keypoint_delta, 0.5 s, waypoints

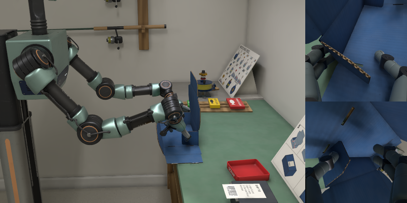R 103 611 1401, 17 73 66, -69 -39 61, 64, tips 0 -42 145, 12 39 147, -12 39 147. L 139 639 1603, 34 50 -80, -94 20 -28, 73, tips 0 44 145, 12 -47 146, -12 -47 146. Base. Camera 664, -1 31 95, 100 2 0

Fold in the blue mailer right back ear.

R510509528496498502503501497t500502500i500500500m500500500 L499514504497507503505502504t500501500i500502500m500501500 B500500500
